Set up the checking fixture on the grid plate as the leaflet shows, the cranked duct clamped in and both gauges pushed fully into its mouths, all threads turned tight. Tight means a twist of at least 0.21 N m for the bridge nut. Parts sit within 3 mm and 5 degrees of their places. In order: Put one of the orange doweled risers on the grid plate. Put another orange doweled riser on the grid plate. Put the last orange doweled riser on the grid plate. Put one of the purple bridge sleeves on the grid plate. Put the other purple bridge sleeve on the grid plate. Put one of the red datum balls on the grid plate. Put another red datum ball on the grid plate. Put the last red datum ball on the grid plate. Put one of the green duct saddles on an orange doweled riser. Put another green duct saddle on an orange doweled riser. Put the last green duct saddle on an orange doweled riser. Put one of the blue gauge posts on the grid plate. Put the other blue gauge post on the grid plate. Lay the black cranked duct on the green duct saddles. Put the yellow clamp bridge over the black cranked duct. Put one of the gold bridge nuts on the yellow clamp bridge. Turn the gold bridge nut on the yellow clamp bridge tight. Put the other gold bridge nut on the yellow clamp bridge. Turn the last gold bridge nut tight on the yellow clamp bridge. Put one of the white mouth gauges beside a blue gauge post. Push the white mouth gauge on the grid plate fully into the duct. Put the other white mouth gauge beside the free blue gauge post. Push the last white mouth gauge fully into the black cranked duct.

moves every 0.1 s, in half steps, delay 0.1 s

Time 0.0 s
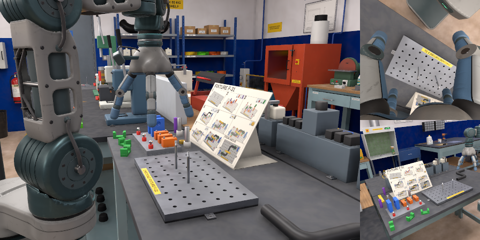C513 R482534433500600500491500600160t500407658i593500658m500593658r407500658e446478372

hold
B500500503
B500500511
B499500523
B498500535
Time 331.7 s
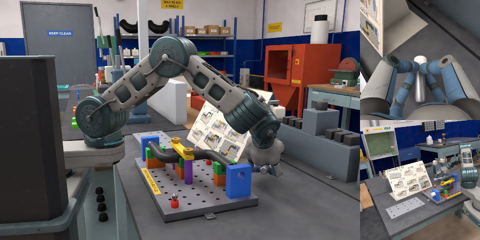C513 R566586474526569567548551429020t500486652i511500651m500525657r477500656e496501434

R497528490
hold
R499508497r515500493
Rt500496502i505500503m500489495r510500495
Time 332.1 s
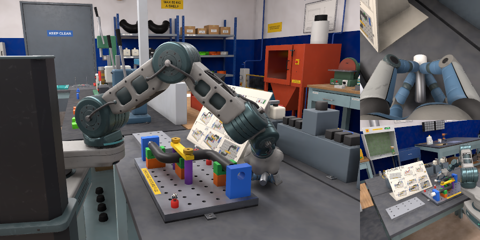C513 R566591473526569568548551429021t500486652i511500650m500525657r476500656e498504432

Rt500489504i513500506m500498499r500500499
Rt500484505i519500508m500505501r493500501
Ri519500507m500506501r493500501
Rm500506501r493500501
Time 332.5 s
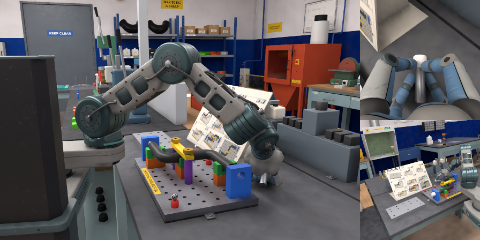C513 R566591472526569568548551429031t500476656i520500654m500526657r474500657e498504432

Rm500505501
Rm500505501
Rr496500501
Rm500505501r496500501
hold
Rm500505501r496500501
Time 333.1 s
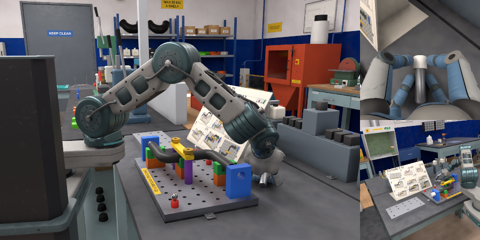C513 R566591473526569567548551429042t500469657i531500657m500530657r469500657e498504432

hold
Rm500505501
R499500502490500503500t500490500i509500500m500516501r485500501
R501494504475500511500m500518501r483500501
R503492510463500515500i508500500m500518501r482500501
R505498510459500516500m500514501r486500501
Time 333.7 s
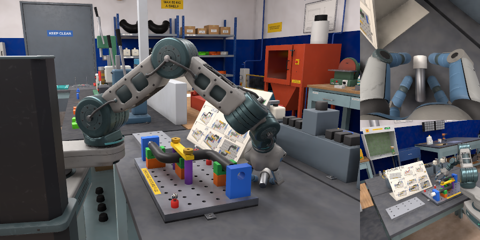C513 R566590473523577559546545424059t500461658i538500658m500540657r460500657e497501436

R504502508456500517500m500510500
R502506507456500517500m500506500r494500500
R503508510459500516500m500503500r497500500
R503508510459500516500m500499500r501500500
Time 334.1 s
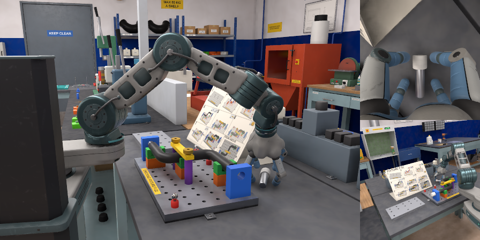C513 R566591474513593533542525413071t500460657i540500658m500549657r451500658e495498449

R504508508456500517500m500495500r504500500
R504508508456500517500m500492500r507500500
R501508509466500512500t500512500i488500500m500490500r511500500
R498504506481500506500m500488500r512500500
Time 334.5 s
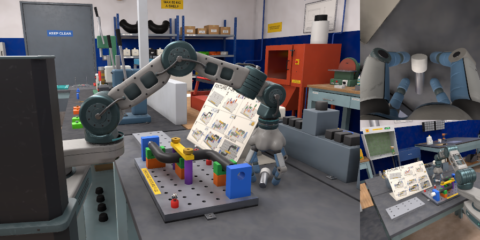C513 R567593474501600505541504409066t500460657i540500658m500545657r455500658e498502463

Rt500512500i487500500m500488500r512500500
R500498500498500499500t500501500i500500499m500488500r512500500
Rt500499499m500488500r513500500
Rt500502499i497500498r509500500
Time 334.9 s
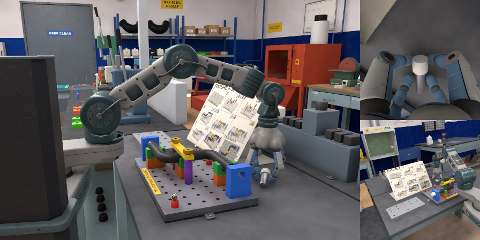C513 R566594474500600500541500409044t500468659i534500659m500531657r469500658e499504467

Rt500511496i484500495m500493496r507500496
Rt500518493i474500490m500486492r514500491
Rt500522491i468500486m500479487r522500486
Rm500480489r520500488
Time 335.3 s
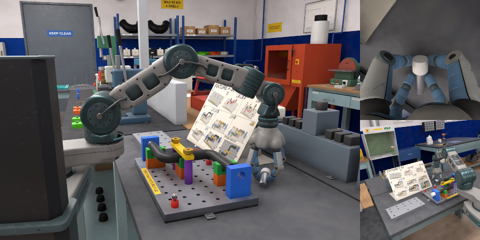C513 R567594475500600500541500409037t500470657i532500657m500526656r476500656e499504467

Rt500520492m500481490r519500490
Rr518500491
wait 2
R498474499501490498500
R499446497501478498500
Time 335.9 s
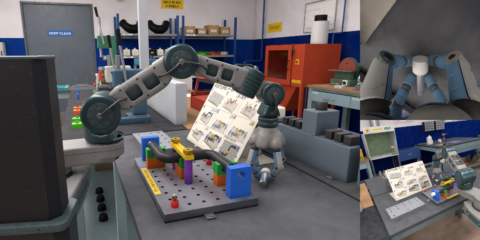C513 R567594475500600500541500409036t500470657i531500658m500525655r476500655e499504467

R495430490501458496500
R494430481501442496500
R490436473502434494500
R488444468500432494500i469499486m500482491r517499492
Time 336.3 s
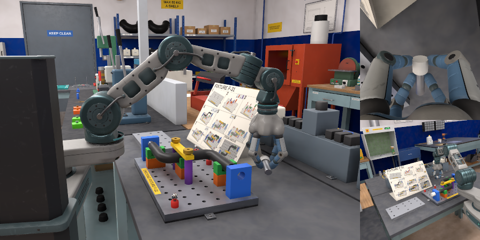C513 R566581473503600501565499424036t500470657i531500658m500525655r476500655e495497465

R487454464500432494500
R486464461497434495500i469499485r517499491
R484470459497434495500i469499485r517499491e476472464
R484474459498432493500i469499485m501482491r517499491
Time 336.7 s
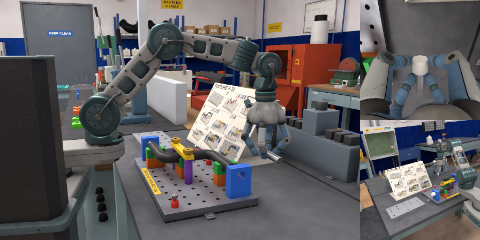C513 R563571465507600503593495463036t500470657i531500658m500525655r476500655e489490459

R485478457496432492500t500520491i469499485m501482491r517499491
R484482459496434492500i469498485m501482491r517499492
R484484461496434492500i469498485m501482491r517498492
R485486457494432492500i469498485m501482491r517498492
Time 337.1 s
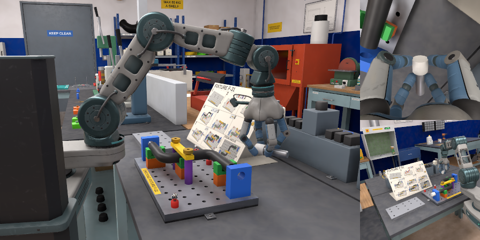C513 R560566457511599505599489512036t500470657i531500658m500525655r476500655e483485452

R485488457494432492500i469498485m501482491r517498492
R484490459492434491500i469498485m501482491r517498492
R484490459493434489500i469498485m501482491r517498492
R484492459493434489500i469498485m501482491r517498492
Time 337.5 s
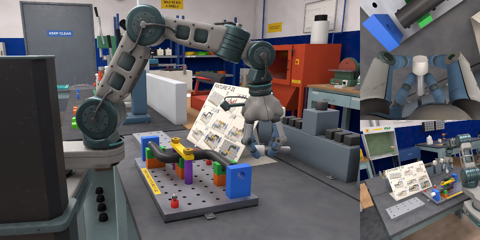C513 R557564448514599507580484557036t500470657i531500658m500525655r476500655e478482446

R483492458491434490500i469498484m501482491r517498492
R485492457489434488500i469498484m501482491r517498492
R484494459489434488500i469498484m501482491r516498492
R483494456489434488500i469498484m501482491r516498492
